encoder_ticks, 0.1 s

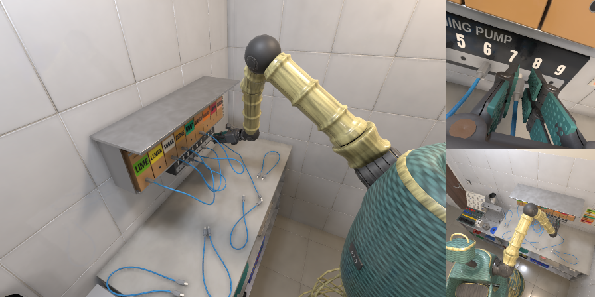R joints 131 19 -42 116 -30 63 -152, 664 -718 263, 87 -33 -38, -35 -94 0, 16. Torso joints 784. Base. Camera 501 319 919, 10 -81 -57, -99 -10 -2
3538,2269,1565,3370,1704,2765,313,16,784,0,0,2048

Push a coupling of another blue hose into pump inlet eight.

3535,2274,1564,3364,1702,2759,320,8,784,0,0,2048
